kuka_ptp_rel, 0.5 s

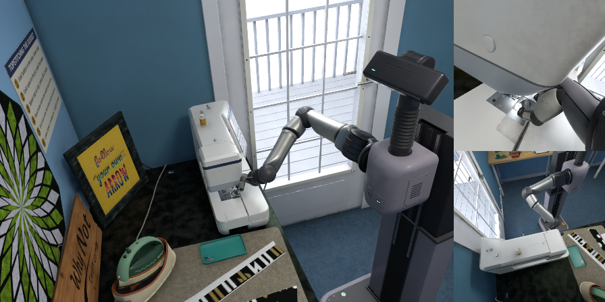R joints 114 87 40 116 23 75 -24, 462 -437 99, 59 -9 -80, -6 -100 7, 6, tips 14 26 90, 15 53 91, 5 36 62, -8 34 56. Torso joints 729. Base. Camera 837 703 1127, -26 -78 -57, -92 37 -10

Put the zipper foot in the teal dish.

PTP_REL {A1 -1.71, A2 -5.27, A3 -0.35, A4 -4.77, A5 1.97, A6 -2.56, A7 2.77}
GRIP(7.0)
SET_torso({t1 -3.4})
